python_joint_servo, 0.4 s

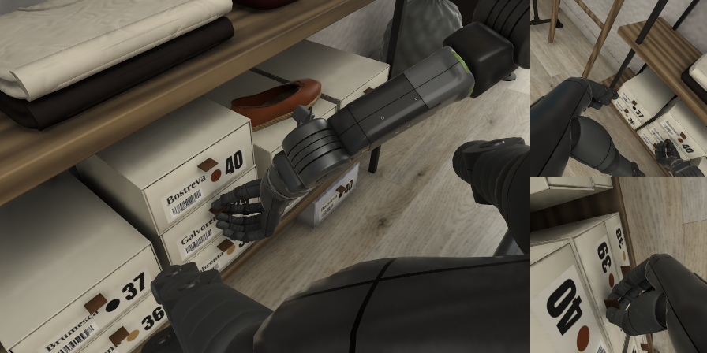R joints 48 -1 -19 42 157 42 39, 688 -207 180, 93 -19 -31, -33 -11 -94, 3, tips 15 38 125, 21 57 126, 4 54 126, -12 54 122, -28 56 109. L joints 43 15 4 115 44 -89 56, 590 163 548, 9 -81 -58, -94 -27 23, 96, tips 15 12 123, 21 -106 124, 4 -106 125, -13 -107 122, -28 -104 102. Torso joints 74. Camera 613 249 654, 0 -74 -67, -100 5 -6
right.servo_j([0.839, -0.020, -0.337, 0.733, 2.739, 0.740, 0.678])
right.gripper.move(0.003)
right.move_thumb(0.015, 0.038, 0.125)
right.move_index(0.021, 0.057, 0.126)
right.move_middle(0.004, 0.054, 0.126)
right.move_ring(-0.012, 0.054, 0.122)
right.move_little(-0.028, 0.056, 0.109)
left.servo_j([0.750, 0.259, 0.073, 2.012, 0.772, -1.558, 0.976])
left.gripper.move(0.096)
left.move_thumb(0.015, 0.012, 0.123)
left.move_index(0.021, -0.106, 0.124)
left.move_middle(0.004, -0.106, 0.125)
left.move_ring(-0.013, -0.107, 0.122)
left.move_little(-0.028, -0.104, 0.102)
torso.move(0.074)

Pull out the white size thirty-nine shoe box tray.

right.servo_j([0.811, -0.025, -0.339, 0.778, 2.727, 0.762, 0.682])
right.gripper.move(0.000)
right.move_thumb(0.016, 0.051, 0.120)
right.move_index(0.021, 0.049, 0.123)
right.move_middle(0.004, 0.049, 0.123)
right.move_ring(-0.012, 0.049, 0.122)
right.move_little(-0.028, 0.052, 0.109)
left.servo_j([0.749, 0.260, 0.074, 2.012, 0.772, -1.558, 0.976])
